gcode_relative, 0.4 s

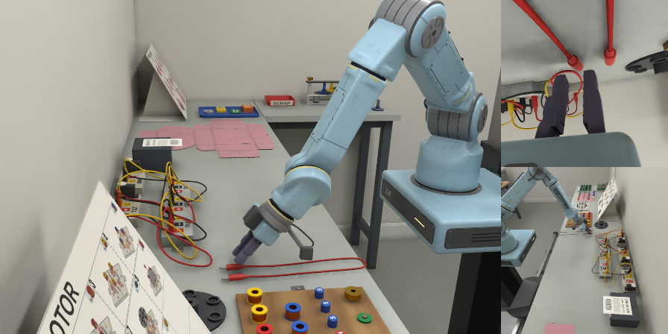R 601 255 33, 62 1 -78, -2 100 0, 18. Base. Camera 711 1104 511, -14 -93 -33, -99 14 2

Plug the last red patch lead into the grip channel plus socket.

G91 G1 X3.2 Y-0.5 Z-14.5 A-0.1 B0.1 C0.3 S17.8
